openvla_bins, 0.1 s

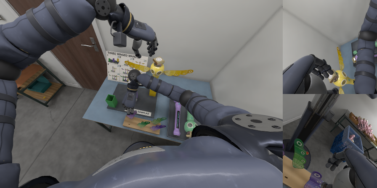R -60 98 615, -7 58 81, -23 79 -58, 35, tips 15 22 124, 24 72 125, 7 72 125, -10 40 66, -21 39 59. L 16 -170 401, 3 31 95, -96 27 -6, 33, tips 15 -23 124, 21 -71 125, 4 -70 125, -12 -71 122, -27 -73 109. Base. Head -16 57. Camera 811, 0 -54 -84

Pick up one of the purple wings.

128 129 129 128 128 128 87 128 130 128 128 126 129 128 126 128 128 128 128 128 128 128 128 128 128 128 128 128 87 128 128 128 128 128 128 128 128 128 128 128 128 128 128 128 128 128 128 128 128
